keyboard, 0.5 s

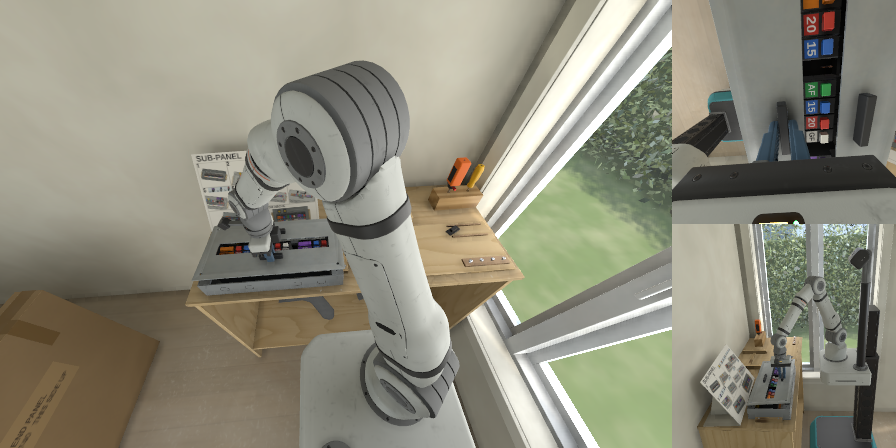R -198 575 373, 1 100 -2, -8 2 100, 12. Base. Head -5 49. Camera 694, 0 76 66, 100 0 0

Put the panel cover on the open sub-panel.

> a1 f1 i1 x12
